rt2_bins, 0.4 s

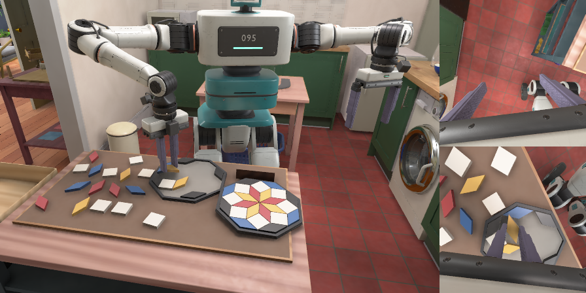R 377 -272 48, 0 0 -100, -58 82 0, 28. L 350 360 166, 0 0 -100, 20 -98 0, 128. Base. Camera 1180 -199 545, -88 9 -48, 10 100 1

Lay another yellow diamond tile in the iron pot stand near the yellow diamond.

0 127 147 124 127 128 112 210 128 128 128 128 128 128 0 128 128 128
